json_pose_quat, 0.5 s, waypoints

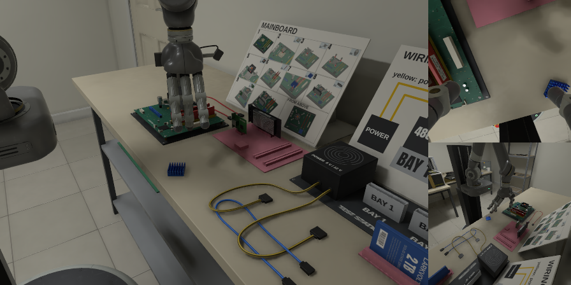R 476 -35 103, -1 -3 -100, -34 -94 3, 114, tips 0 -63 176, 30 125 157, 0 74 178, -30 119 162. Camera 143 -760 434, 44 76 -47, 86 -51 -2
{"arm": {"position": [0.476, -0.035, 0.103], "rotation": [0.014, 0.985, -0.171, -0.002], "gripper": 0.114, "thumb": [0.000, -0.063, 0.176], "index": [0.030, 0.125, 0.157], "middle": [0.000, 0.074, 0.178], "ring": [-0.030, 0.119, 0.162]}}

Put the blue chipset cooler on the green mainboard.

{"arm": {"position": [0.421, -0.105, 0.103], "rotation": [0.027, 0.960, 0.278, 0.006], "gripper": 0.108, "thumb": [0.000, -0.057, 0.176], "ring": [-0.030, 0.124, 0.157]}}
